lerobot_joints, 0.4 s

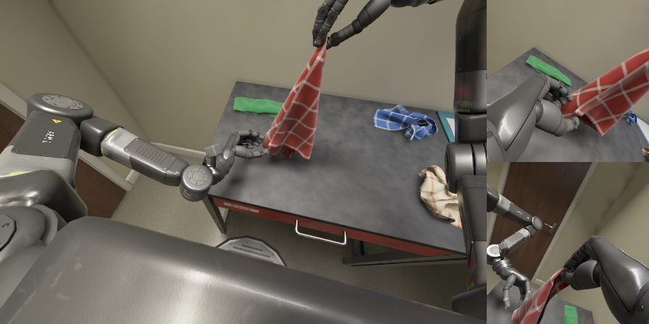R joints 74 24 -32 82 114 -86 -28, 453 -37 1238, -19 52 -83, 3 85 53, 0, tips 14 38 125, 17 50 125, 4 50 127, -13 47 122, -28 49 109. L joints 72 47 -118 135 148 69 3, 390 41 978, 42 -86 -30, -90 -44 0, 32, tips 15 -23 125, 21 -70 125, 4 -70 126, -13 -70 122, -28 -73 109. Torso joints 333. Base. Head 14 58. Camera 67 17 1410, 50 13 -86, 24 -97 0
{"right_j1.pos": 73.6, "right_j2.pos": 23.9, "right_j3.pos": -32.1, "right_j4.pos": 82.1, "right_j5.pos": 114.3, "right_j6.pos": -85.6, "right_j7.pos": -28.1, "right_grip.pos": 0, "right_thumb_x.pos": 13.7, "right_thumb_y.pos": 38.1, "right_thumb_z.pos": 125.0, "right_index_x.pos": 16.9, "right_index_y.pos": 49.9, "right_index_z.pos": 125.1, "right_middle_x.pos": 4.0, "right_middle_y.pos": 50.3, "right_middle_z.pos": 126.9, "right_ring_x.pos": -12.5, "right_ring_y.pos": 47.0, "right_ring_z.pos": 121.8, "right_little_x.pos": -28.0, "right_little_y.pos": 48.8, "right_little_z.pos": 109.2, "left_j1.pos": 71.9, "left_j2.pos": 46.7, "left_j3.pos": -117.8, "left_j4.pos": 135.0, "left_j5.pos": 148.4, "left_j6.pos": 69.4, "left_j7.pos": 3.0, "left_grip.pos": 33, "left_thumb_x.pos": 15.4, "left_thumb_y.pos": -23.4, "left_thumb_z.pos": 124.8, "left_index_x.pos": 21.1, "left_index_y.pos": -70.0, "left_index_z.pos": 125.5, "left_middle_x.pos": 4.1, "left_middle_y.pos": -70.5, "left_middle_z.pos": 125.5, "left_ring_x.pos": -12.6, "left_ring_y.pos": -70.4, "left_ring_z.pos": 121.7, "left_little_x.pos": -27.8, "left_little_y.pos": -72.6, "left_little_z.pos": 109.0, "t1.pos": 333.3, "forward.pos": 0.0, "left.pos": 0.0, "turn_left.pos": 0.0, "pan.pos": 13.7, "tilt.pos": 57.8}

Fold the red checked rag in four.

{"right_j1.pos": 73.5, "right_j2.pos": 23.9, "right_j3.pos": -32.1, "right_j4.pos": 82.1, "right_j5.pos": 114.3, "right_j6.pos": -85.6, "right_j7.pos": -28.1, "right_grip.pos": 0, "right_thumb_x.pos": 17.8, "right_thumb_y.pos": 61.3, "right_thumb_z.pos": 115.9, "right_index_x.pos": 19.2, "right_index_y.pos": 37.1, "right_index_z.pos": 119.7, "right_middle_x.pos": 4.7, "right_middle_y.pos": 41.2, "right_middle_z.pos": 122.3, "right_ring_x.pos": -12.5, "right_ring_y.pos": 47.7, "right_ring_z.pos": 121.8, "right_little_x.pos": -27.9, "right_little_y.pos": 49.5, "right_little_z.pos": 109.2, "left_j1.pos": 71.7, "left_j2.pos": 46.8, "left_j3.pos": -117.7, "left_j4.pos": 135.2, "left_j5.pos": 148.4, "left_j6.pos": 69.6, "left_j7.pos": 2.8, "left_grip.pos": 33, "left_thumb_x.pos": 15.3, "left_thumb_y.pos": -24.0, "left_thumb_z.pos": 124.9, "left_index_x.pos": 21.0, "left_index_y.pos": -70.4, "left_index_z.pos": 125.7, "left_middle_x.pos": 4.2, "left_middle_y.pos": -69.6, "left_middle_z.pos": 125.3, "left_ring_x.pos": -12.7, "left_ring_y.pos": -70.9, "left_ring_z.pos": 122.4, "left_little_x.pos": -27.7, "left_little_y.pos": -72.7, "left_little_z.pos": 108.9, "t1.pos": 333.4, "forward.pos": 0.0, "left.pos": 0.0, "turn_left.pos": 0.0, "pan.pos": 13.7, "tilt.pos": 57.8}
